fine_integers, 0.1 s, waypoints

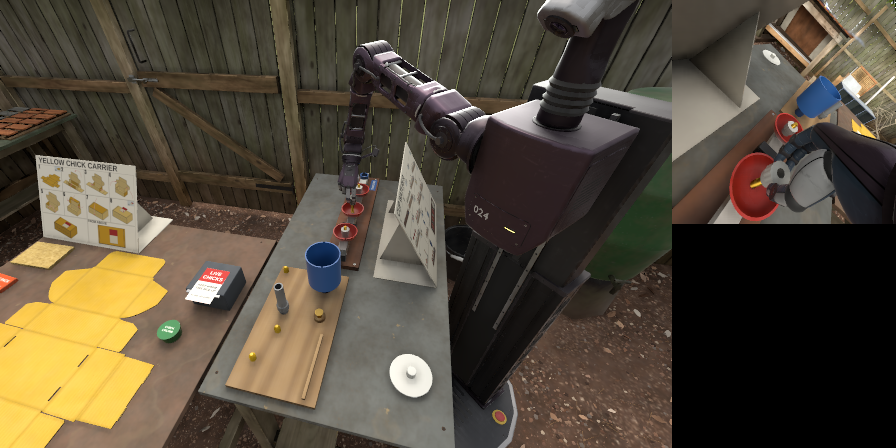R 109 -495 137, -4 -5 -100, 69 72 -7, 20, tips 12 24 104, 20 57 105, 5 55 105, -9 36 47, -18 35 43. Base. Camera 603 221 758, -39 -65 -65, -85 53 -3
10916,-49517,13688,-11710,-28941,1013,1961,1238,2394,10409,2034,5687,10517,492,5542,10460,-874,3571,4677,-1820,3500,4254,0,0,0

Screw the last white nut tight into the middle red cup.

10911,-49531,13305,-11837,-28869,1097,551,1423,4015,9928,1903,4743,10215,486,4809,10176,-799,3505,4741,-1785,3499,4251,0,-3,-2
